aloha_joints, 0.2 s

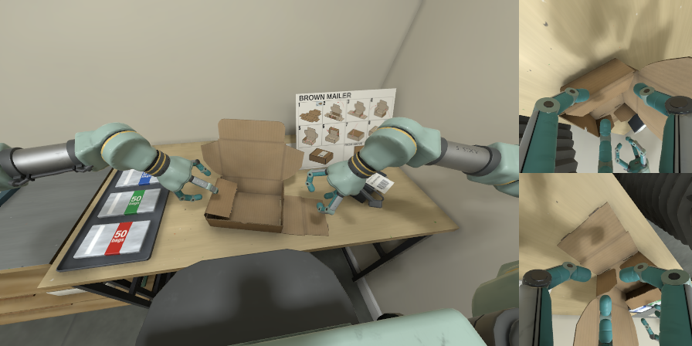R joints 86 69 -82 134 -113 84 121, 384 -224 109, 16 35 -92, -20 93 32, 44, tips 0 -30 133, 26 15 132, -26 15 132. L joints 97 50 -99 121 -105 61 49, 463 107 114, 18 -50 -85, 98 -3 22, 68, tips 0 54 147, 31 -18 147, -31 -18 147. Torso joints 291. Base. Camera 105 -11 528, 69 -9 -72, -13 -99 0
[1.687, 0.869, -1.725, 2.110, -1.831, 1.071, 0.859, 0.48, 0.000, 0.054, 0.147, 0.031, -0.018, 0.147, -0.031, -0.018, 0.147, 1.494, 1.200, -1.427, 2.343, -1.965, 1.474, 2.112, 0.31, 0.000, -0.030, 0.133, 0.026, 0.015, 0.132, -0.026, 0.015, 0.132, 0.291, 0.000, 0.000, 0.000]

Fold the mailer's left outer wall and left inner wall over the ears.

[1.612, 0.882, -1.705, 2.084, -1.769, 0.959, 0.611, 0.47, 0.000, 0.054, 0.147, 0.030, -0.017, 0.147, -0.031, -0.018, 0.147, 1.469, 1.230, -1.408, 2.340, -1.916, 1.390, 1.982, 0.31, 0.000, -0.030, 0.132, 0.026, 0.015, 0.132, -0.026, 0.015, 0.132, 0.291, 0.000, 0.000, 0.000]
